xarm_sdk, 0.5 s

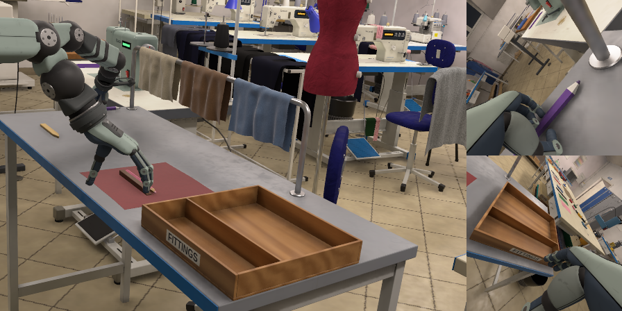R 470 -323 973, 0 0 -100, 100 0 0, 81, tips 13 -10 103, 18 89 104, 3 90 105, -11 90 102. L 269 786 817, 0 0 -100, 55 -83 0, 13, tips 14 -22 91, 14 -57 91, 5 -37 62, -9 -34 55. Base. Camera 584 -1333 1354, 8 95 -30, 99 -5 9
right.set_servo_cartesian([470.3, -323.1, 972.9, -179.9, 0.0, 90.0])
right.set_gripper_position(850)
right.move_thumb(12.5, -10.3, 103.3)
right.move_index(17.8, 89.0, 104.3)
right.move_middle(3.3, 89.6, 105.3)
right.move_ring(-10.6, 89.9, 102.2)
left.set_servo_cartesian([269.0, 786.0, 817.5, 179.9, 0.0, 33.5])
left.set_gripper_position(135)
left.move_thumb(14.4, -21.6, 90.6)
left.move_index(14.4, -57.3, 91.2)
left.move_middle(5.3, -36.6, 62.2)
left.move_ring(-8.5, -33.7, 55.0)
base.move(0.0, 0.0, 0.0)

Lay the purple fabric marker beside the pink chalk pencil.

right.set_servo_cartesian([470.6, -322.5, 973.0, -179.9, 0.0, 90.0])
left.set_servo_cartesian([269.1, 785.6, 816.5, 179.6, 0.1, 33.4])
left.set_gripper_position(39)
left.move_thumb(14.4, -26.0, 90.6)
left.move_index(15.6, -48.5, 91.6)
left.move_middle(5.3, -36.8, 61.5)
left.move_ring(-8.5, -33.7, 55.1)
base.move(0.0, -0.1, 0.0)
